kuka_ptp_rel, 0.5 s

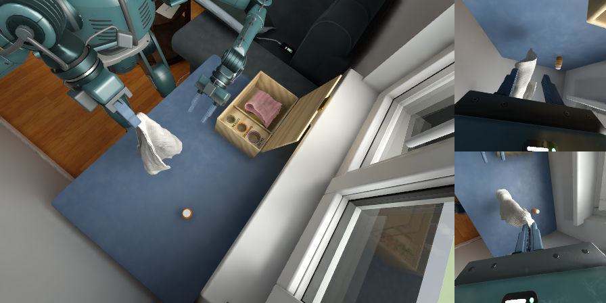R joints 108 46 -68 109 96 -99 143, 448 -162 1149, 41 17 -89, 88 17 44, 4. L joints 67 53 -76 119 94 -40 -23, 423 41 921, 17 -79 -58, 98 21 0, 50. Torso joints 336. Base. Camera 693 -198 1576, -15 33 -93, 64 75 17

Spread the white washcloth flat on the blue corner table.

R: GRIP(0.0)
